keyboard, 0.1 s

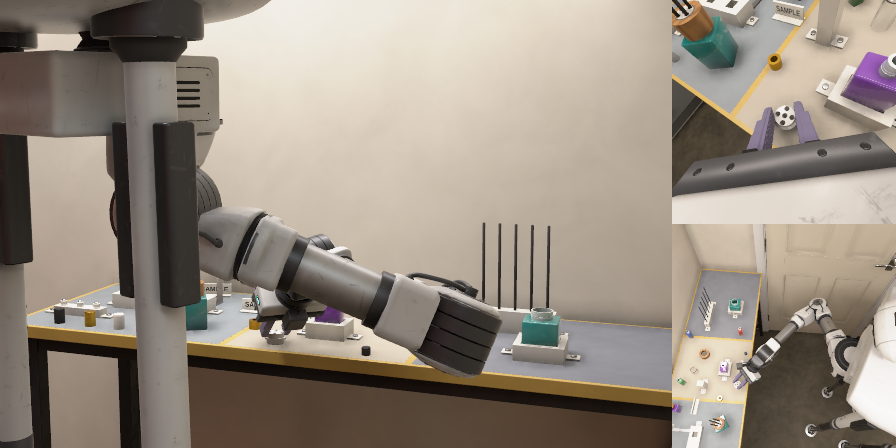R -100 396 1496, -29 66 70, 92 0 38, 28. Base. Camera 422, 0 14 99, 100 0 0

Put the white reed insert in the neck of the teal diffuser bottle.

> d3 r8 s1 x28
